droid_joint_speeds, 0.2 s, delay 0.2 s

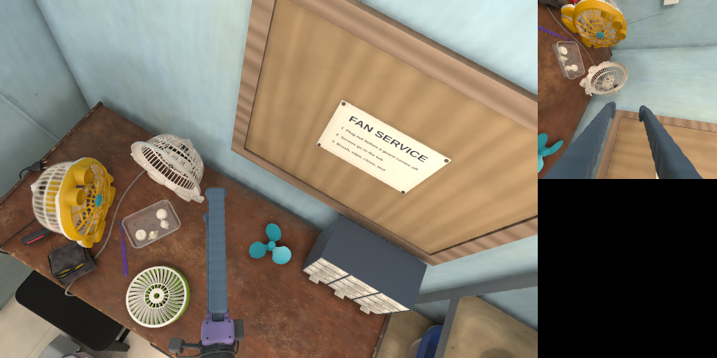R joints 39 51 118 105 72 -76, 830 -162 1072, 81 53 -26, 24 11 97, 77. Torso joints 248. Camera 586 -291 1886, 43 6 -90, 48 -86 16

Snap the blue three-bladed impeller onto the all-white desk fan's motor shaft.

[0.10, 0.20, -0.45, -0.29, -0.26, -1.05, 0.73, 0.000]
